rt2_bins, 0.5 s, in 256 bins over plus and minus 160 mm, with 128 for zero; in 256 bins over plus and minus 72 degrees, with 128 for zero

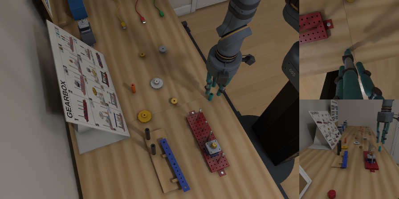R 321 -139 78, 0 0 -100, 51 -86 0, 32. Base. Camera 666 251 868, -12 -48 -87, -95 32 -5

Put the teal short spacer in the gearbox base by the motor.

0 129 127 101 128 128 128 192 128 128 128
